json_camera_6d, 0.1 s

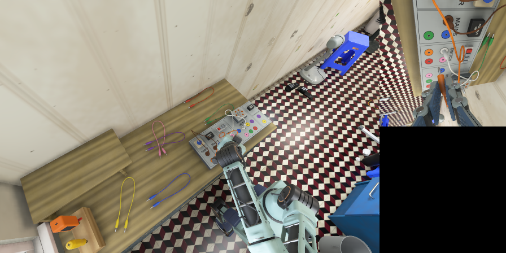R 211 65 835, 29 -12 95, -80 -57 17, 11. Base. Camera 952, 4 -47 -88
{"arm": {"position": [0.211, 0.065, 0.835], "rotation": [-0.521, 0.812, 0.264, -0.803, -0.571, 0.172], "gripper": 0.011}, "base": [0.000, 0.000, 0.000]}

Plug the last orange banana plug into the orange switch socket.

{"arm": {"position": [0.232, 0.077, 0.875], "rotation": [-0.416, 0.812, 0.408, -0.824, -0.527, 0.209], "gripper": 0.000}, "base": [0.000, 0.000, 0.000]}
